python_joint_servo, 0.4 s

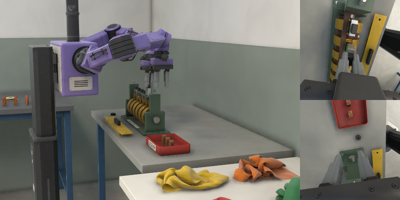R joints 153 75 40 126 -35 -112 -4, 388 -303 1081, 0 0 -100, -100 7 0, 34. L joints 114 9 75 91 -31 -92 8, 418 -68 1048, -13 -8 -99, -99 7 12, 12. Torso joints 779. Base. Camera -384 -2103 1356, 36 92 -17, 93 -37 0
right.servo_j([2.677, 1.304, 0.703, 2.208, -0.610, -1.959, -0.072])
right.gripper.move(0.034)
left.servo_j([1.987, 0.157, 1.303, 1.583, -0.532, -1.601, 0.139])
left.gripper.move(0.012)
torso.move(0.779)
base.move(0.000, 0.000, 0.000)

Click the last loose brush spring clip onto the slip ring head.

right.gripper.move(0.035)
left.servo_j([1.981, 0.159, 1.300, 1.589, -0.544, -1.589, 0.137])
left.gripper.move(0.000)
